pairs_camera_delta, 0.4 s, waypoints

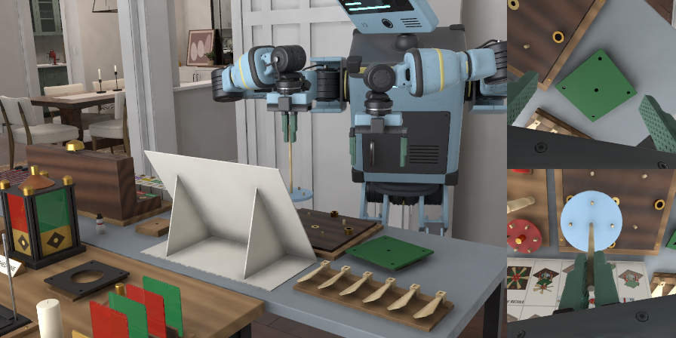R 98 -84 1525, 3 97 23, 92 6 -38, 7. L 313 -21 1431, 4 97 24, 96 3 -27, 110. Base. Camera 551, -4 -97 -24

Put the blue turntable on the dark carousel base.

R: position x=+65 y=+56 z=+5 rotation rx=+0.2 ry=+0.6 rz=-0.3 grip=-7 | L: position x=+0 y=+0 z=+0
